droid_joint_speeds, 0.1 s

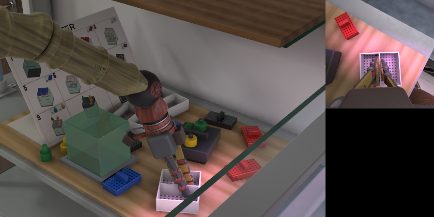R joints 1 8 10 109 -22 39 58, 598 -80 891, 25 -25 -94, -70 -72 0, 3. Torso joints 21. Base. Camera -44 -833 1681, 53 69 -50, 79 -61 0

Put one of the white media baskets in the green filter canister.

[0.02, -0.13, -0.12, -0.03, 0.34, 0.20, -0.48, 1.00, 0.000, 0.000, 0.000, 0.00]
